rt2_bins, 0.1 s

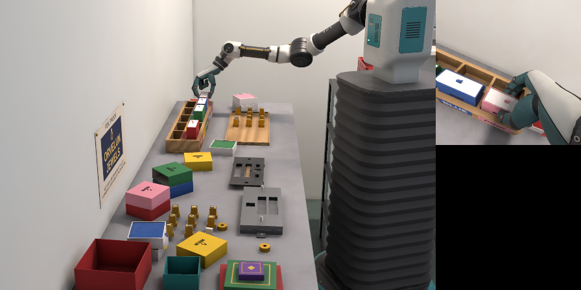R 541 -564 92, 12 31 -94, 94 -35 0, 31, tips 16 24 124, 24 70 125, 7 70 125, -10 43 56, -22 42 51. Base. Camera 1144 1797 738, -25 -91 -34, -96 27 0

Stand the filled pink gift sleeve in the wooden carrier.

0 128 128 128 128 128 128 209 128 118 130 129 132 130 128 133 130 128 128 128 128 128 128 128 128 128
